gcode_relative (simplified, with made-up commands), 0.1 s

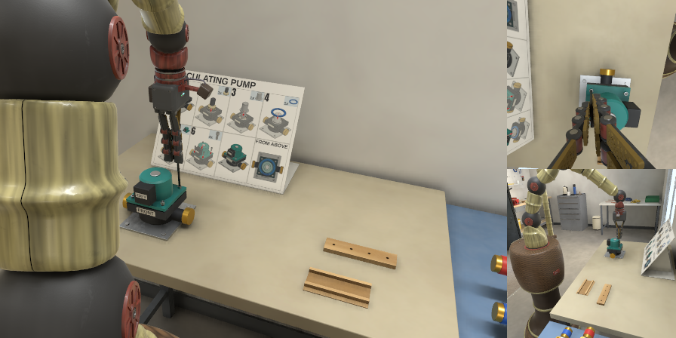R 524 371 168, 0 1 -100, -92 -38 -1, 4. Base. Camera -78 -266 618, 72 49 -49, 58 -81 4

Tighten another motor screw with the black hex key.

G91 G1 X0.0 Y0.0 Z0.0 A0.0 B0.0 C0.0 S0.0
